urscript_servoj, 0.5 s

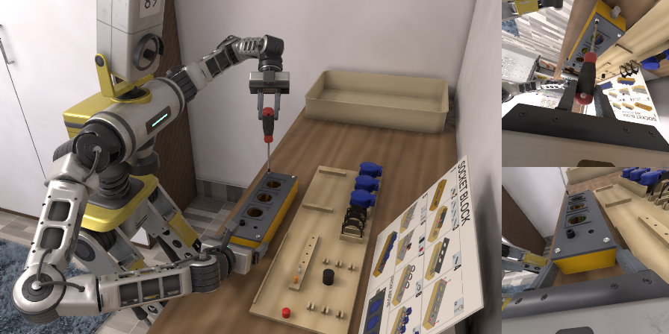R joints 30 63 -49 110 -51 49 -79, 375 -119 31, 4 93 -37, 100 -4 0, 95. L joints 121 79 -99 126 -50 64 -30, 349 171 239, 17 -70 -70, 97 24 -1, 32. Torso joints 319. Base. Camera 675 -836 707, -31 80 -51, 94 34 -4
servoj([0.5216, 1.0960, -0.8633, 1.9214, -0.8915, 0.8564, -1.3786]) # right
rq_move(34) # right
servoj([2.1152, 1.3858, -1.7275, 2.1984, -0.8743, 1.1109, -0.5306]) # left
rq_move(181) # left
set_torso([0.319])
set_base([0.000, 0.000, 0.0000])

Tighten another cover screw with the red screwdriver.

servoj([0.5286, 1.0985, -0.8677, 1.9262, -0.9023, 0.8528, -1.3644]) # right
rq_move(57) # right
servoj([2.0119, 1.2660, -1.7067, 2.0144, -0.6988, 1.2651, -0.9195]) # left
rq_move(255) # left
set_base([0.000, 0.000, -0.0004])
